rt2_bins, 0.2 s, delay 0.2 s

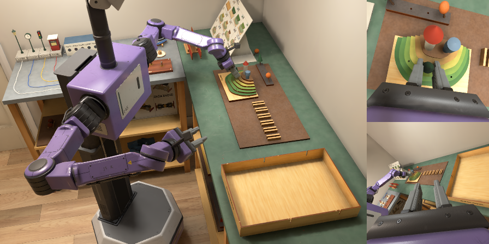R 504 -215 1215, 32 90 -30, 81 -42 -40, 30. L 416 554 931, 45 28 -85, 52 -85 0, 24. Base. Camera 832 -1015 2053, -32 67 -67, 92 38 -6

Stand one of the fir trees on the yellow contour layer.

0 128 128 128 128 128 128 175 128 128 128 128 128 128 148 128 128 128
